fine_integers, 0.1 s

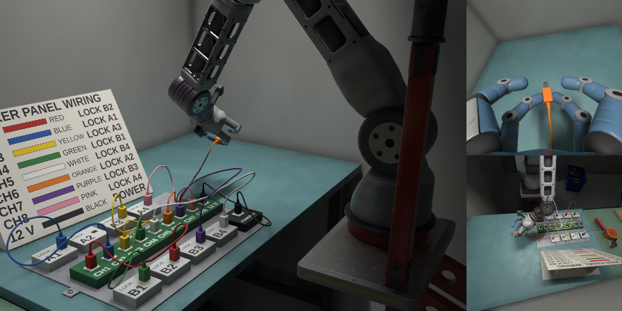R 817 -185 137, 20 -79 -58, -98 -10 -20, 45, tips 18 -30 130, 18 31 129, -18 19 147, -18 -8 143. Base. Camera 50 986 533, 50 -81 -31, -85 -53 1
81686,-18535,13744,17207,-17238,10766,4503,1830,-2989,12957,1842,3114,12903,-1842,1873,14664,-1842,-802,14281,0,0,0

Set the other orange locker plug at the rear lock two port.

81200,-15563,19210,18668,-18209,12343,4495,1840,-2973,12973,1842,3109,12911,-1842,532,14173,-1842,350,13763,0,-6,-2
